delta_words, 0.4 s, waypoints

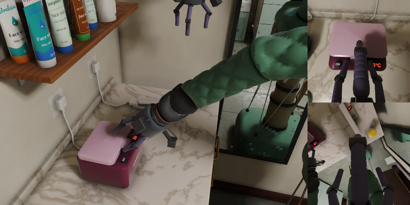R 124 313 886, 0 100 0, 26 0 97, 102. L -87 543 591, -68 71 18, -12 -35 93, 60. Camera 677, 0 57 82, 100 0 0

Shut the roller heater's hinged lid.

R right 0 tipaway 0 L right 1 up 4 near 1 tipaway 0 open 4
